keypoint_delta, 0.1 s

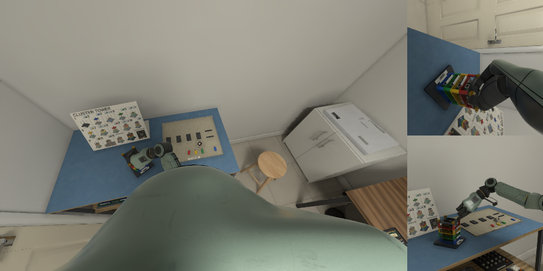R -391 785 329, -48 70 53, -74 0 -67, 3, tips 19 39 149, 22 70 149, 8 53 79, -14 50 71. Base. Camera 941, 0 85 53, 100 0 0

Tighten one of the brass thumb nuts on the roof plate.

R490500492517500511520500522t502513496i502489496m500501497r500501497 B500500500
